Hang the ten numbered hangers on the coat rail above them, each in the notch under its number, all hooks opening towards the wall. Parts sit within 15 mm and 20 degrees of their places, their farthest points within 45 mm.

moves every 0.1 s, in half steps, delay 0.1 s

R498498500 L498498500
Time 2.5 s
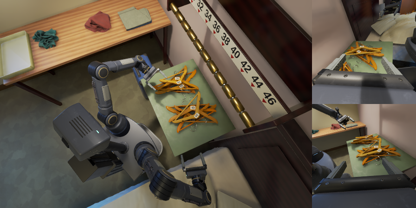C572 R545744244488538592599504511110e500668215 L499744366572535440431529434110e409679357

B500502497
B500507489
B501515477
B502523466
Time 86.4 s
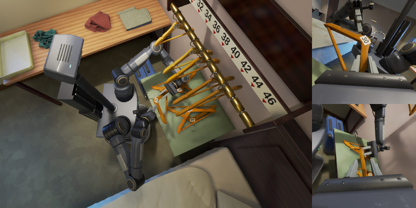C572 R485741322534550580569429515037e459748206 L496759347421502439442468575022e489721428

R496504501498496500500
hold
hold
R504508515498500498500
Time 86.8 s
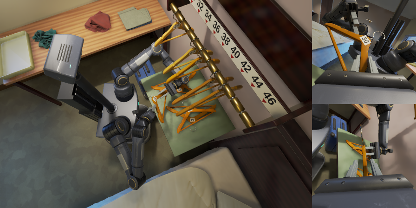C572 R484742322531551580567428520037e460749207 L495758348418500443445470578022e490722427

R510518530
R514526540
R515524539500500498462
R513522536
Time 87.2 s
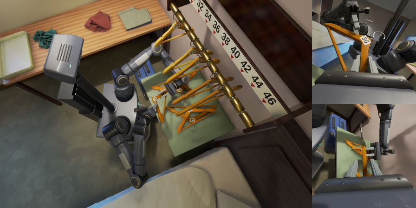C572 R487746327531551580566428520037e464748209 L495758348418500442445470578022e490722427

R508516527
R504508517
hold
hold
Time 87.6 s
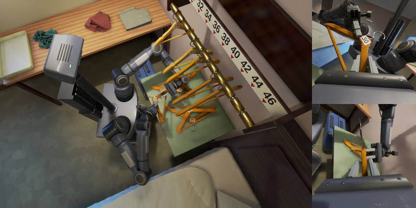C572 R489749333532551580566427520022e470747213 L495758348418500442445470578022e490722427

hold
R498500500
hold
hold
L498500500500500500528
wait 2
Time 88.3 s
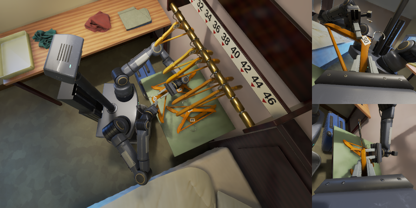C572 R489749333532551580566427520014e470748213 L495758348418500442445470578022e490722427

L498498502
hold
hold
R498498500
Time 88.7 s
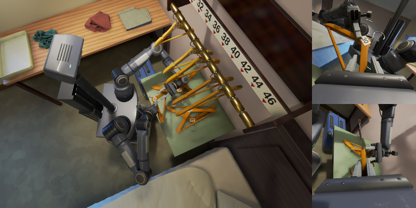C572 R489750333532551580566427520014e470747213 L495758348418500442445470578049e490722427

hold
L507494505
L526484514
L540472530502496500500
L543466551504488499500e481484519
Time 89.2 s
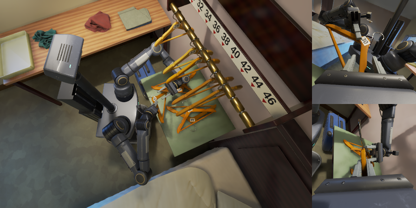C572 R489749333532551580566427520014e470747213 L497757349418500442445470578050e490722427

R499494504502504500500 L528468569508478497500e459470543
R502484512508510503500e516500512 L509474576512468498500e435456561
R507474521513516508500e527494524 L491480577514464498500
R512466530519522511500e536488530 L485484577514464498500
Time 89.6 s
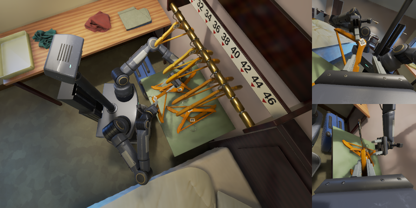C572 R489748334534550580567428517013e471747214 L503751362427505431434466567050e482715434

R515458533521528511500e545480537 L489486575512464498500
R515456535523530511500e550478546 L492490568512464498500
R517454537524530514500e554482556 L498498556515464496500
R517454539524530514500e555478565 L504508541517464496500e460476510
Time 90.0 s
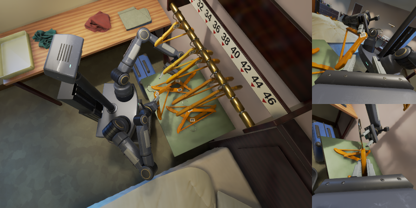C572 R493741340544542579574433495013e480743222 L501748377447513416419462545050e465704444

R515452537524530514500e552472570 L515520522515466496500e461468504
R516450541524530514500e551464578 L523532509515464494500e469472502
R516450543524530514500e548460586 L529542492517466492500e480480499
R515448547524530514500e545458593 L535554479519466495500
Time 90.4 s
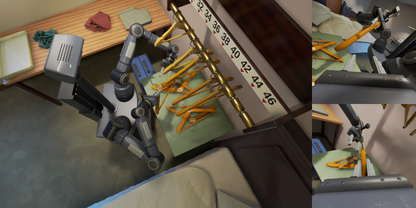C572 R496731349557534575576443468013e491737236 L504752383470524407410461519050e455697445

R517444551524530514500 L541558470519466493500
R517444553522530513500 L543560466517466492500
R516440559522530513500 L544562464517466492500
R515436565525528512500e512452611 L541560466517466492500
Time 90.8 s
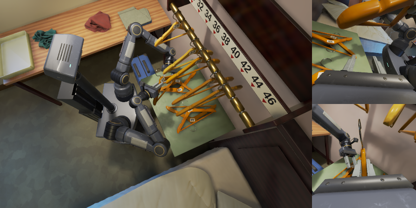C572 R500721359569528567572458444013e499727257 L513764377494536407407465492050e455696445

R516430571525528512500e503454616 L542554464517466492500
R517428575525528512500e493452616 L542546464517466494500
R517426577523528511500e484450611 L542538462517464494500
R519424580523526511500e476456610 L540532459515464494500
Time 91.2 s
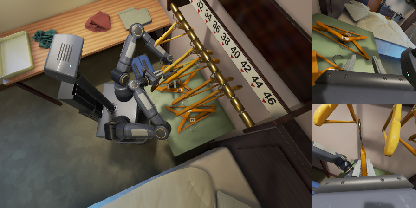C572 R504707374579525556561475425013e500716280 L522776370517546413410471467050e457697444

R519424578519524511500 L538524459513464496500
R523422578517520509500 L537516457513464496500
R522418570513516506500 L534510459513464496500
R520408555511512506500 L532504458510462497500
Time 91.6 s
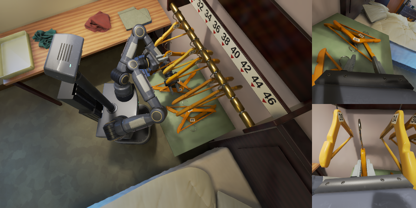C572 R509692391586525544548491413013e493707302 L530781362540553425421478443050e460700444

R515394539507508505500 L533498456510462497500
R511394520505506505500e451454543 L532496458510462497500
R509404509504504503500 L533494456511462496500
R506430503502502502500 L532494460511462496500
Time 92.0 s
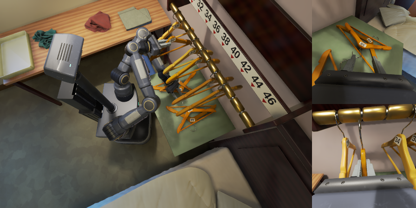C572 R513673400588527539541498409013e483697314 L537782353558557442438484423050e467710446

R502452498 L532494460509462495500
L530494460508462497500
R499494496502500498500 L528496460508462497500
L528494460510462497500
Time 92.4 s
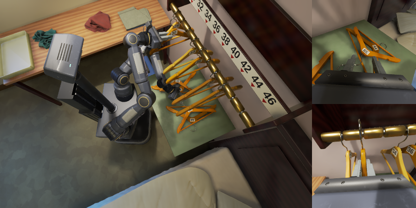C572 R514663401588528538540500408013e478692317 L543781345572559463460490409050e481721438

L528494462510464497500
L526494463510466497500
R496498499 L521494469508470497500
L514494476507478497500
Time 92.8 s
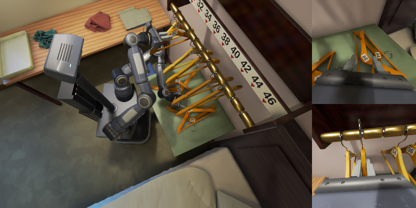C572 R514663400588528538540500408013e478692317 L549780337579560486484497401050e494723420

L508496485504486499500
hold
hold
hold
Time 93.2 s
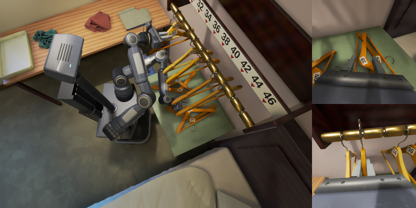C572 R514663401588528538540500408013e478692317 L552780334581559497496500400050e499724411

L498498498500500498500
hold
R497496493
hold
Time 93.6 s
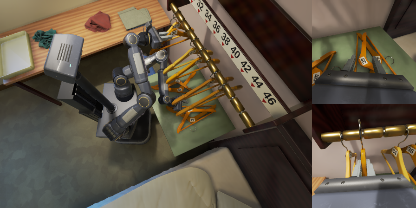C572 R514663401588528538540500408013e478692317 L552780334581559497496500400050e499724410

hold
hold
R517496507 L518510499503498508500
R534496513 L541522496506498517500
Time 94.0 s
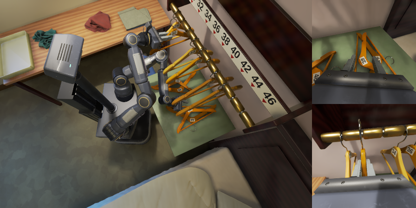C572 R514663400588528539540500408013e478692316 L552780334581559497496500400050e499724410

R542504516 L562534493509498523500
R534510513 L570538492510498526500
R525514510 L576540493510498528500
R519518507 L574540493510498528500
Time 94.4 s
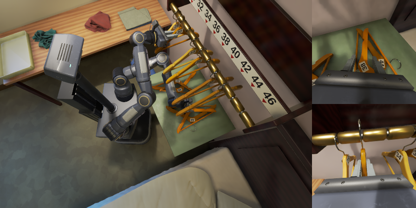C572 R522664404588528538540500408013e478693318 L565787333570572503497506400050e501725405

R513520506 L561540495509498523500
R508520501 L545538494506498517500
R502520500 L531536498504498511500
R500518498 L520536499501500504460
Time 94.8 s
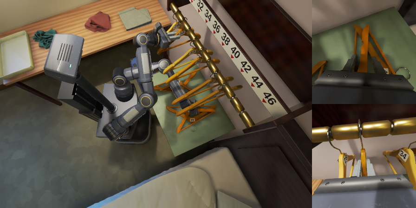C572 R525668405588528539540500408013e480696318 L577796332558581508498511401050e504731394

R498512500 L512534500500500500460
L506530501500500498460e503528494
L502518500
hold
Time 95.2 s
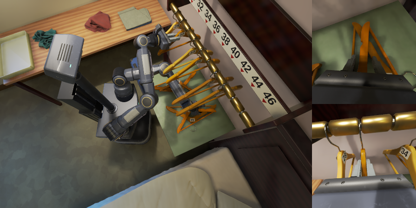C572 R525670405588527539540500408013e481697318 L580803332557582508497512401044e505736391

L500498500500500500462
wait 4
R498498498500500500500
hold
hold
hold
R496498497500500500530 L496476497
L494452497498500502500
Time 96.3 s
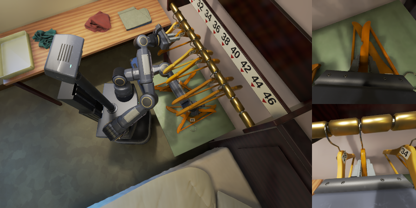C572 R525670405588527539540500408013e481697318 L580803332557582508497512401026e505737391

L491426495
L488418498495498503500
R498498500 L481414503491496509500
R494498497 L472422514484494512500
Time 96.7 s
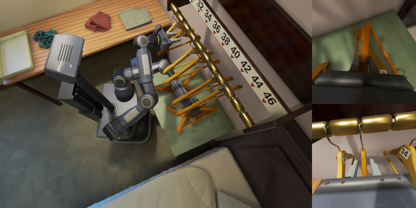C572 R525670405588527539540500408042e481697318 L578789332556583507498509400026e504730393

R477498489 L462442527477494517500
R455498479498500502500 L457462534473492520500
R433514472492498501500 L454476538473490522500e479508572
R424538469484496498500 L454482538473490522500
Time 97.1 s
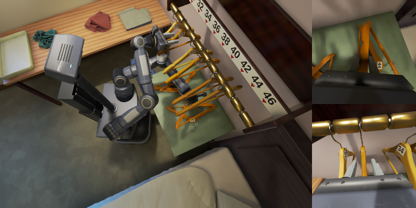C572 R520671403588528538540499408043e481696316 L571778338545589495503493400026e501724404

R432570470474492496500 L454484538471490522500
R447590474468490495500 L454484538471490522500
R461602476464488497500e529532480 L452484539471490522500
R471598474462488497500e527532482 L454484538472492524500
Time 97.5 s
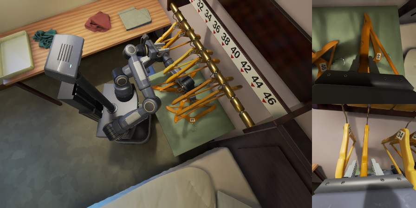C572 R507685397587532538545482413043e485698311 L562775346532592479512474404026e496726418

R484592471462488497500e522520473 L454482538472492524500
R492584469462488497500e516500462 L454480536473492522500
R501578466462488497500e514498458 L456482536473490520500
R507572465462488497494e515508464 L463484531477492517500
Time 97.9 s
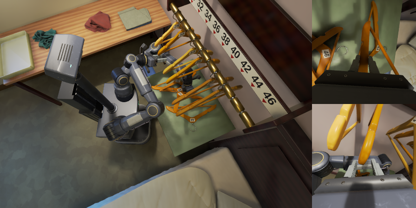C572 R504704392584540536551458425043e489702305 L552772354519591462523458412026e489730431

R513572464462488497500 L470488524482494514500
R513570464464488497500 L478488515486496510500
R513568464464488497500 L487492506493498507500
R513564464462488497500 L494496501
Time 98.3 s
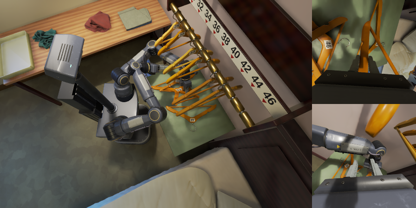C572 R507719385583546532556439443037e493704298 L547769359513587452531451419026e483733438

R515560464462488497500e512514473
R513556464462488495500e512514475
R511550465464488495500 L498498500498500500500
R511546463462488495500
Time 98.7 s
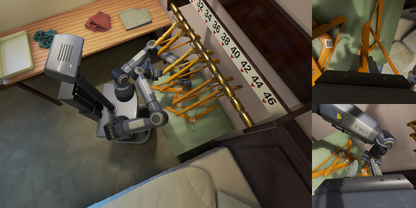C572 R510731378582551526557425467037e495706292 L547769359512587452531451419026e483733438

R511538465464488497500
R511534465464488497500
R511530465464488497500
R509526467462488495500e500498488
